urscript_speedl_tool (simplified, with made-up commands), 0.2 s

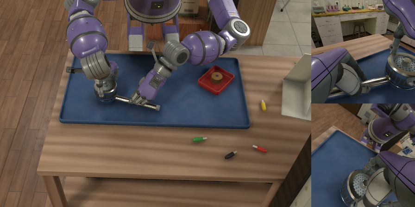R -148 926 893, 0 100 1, 16 -1 99, 71, tips 16 6 125, 22 92 125, 4 92 125, -12 87 122. L -53 962 867, -53 83 13, 26 1 97, 2, tips 16 -34 125, 16 -58 125, 6 -44 65, -10 -42 58. Base. Camera 998, 2 75 66, 100 -3 0

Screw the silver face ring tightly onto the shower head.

right: speedl(in_tool([0.000, 0.000, 0.000, 0.00, 0.00, 0.00]), a=5)
right: rq_move(106)
right: set_thumb([-0.002, -0.094, 0.022])
right: set_index([0.001, 0.068, 0.009])
right: set_middle([0.000, 0.032, 0.004])
right: set_ring([0.000, 0.000, 0.000])
left: speedl(in_tool([0.000, 0.000, 0.000, 0.00, 0.00, 0.00]), a=5)
left: rq_move(255)
left: set_thumb([0.000, 0.000, 0.000])
left: set_index([0.000, 0.000, 0.000])
left: set_middle([0.000, 0.000, 0.000])
left: set_ring([0.000, 0.000, 0.000])
set_base([0.000, 0.000, 0.00])
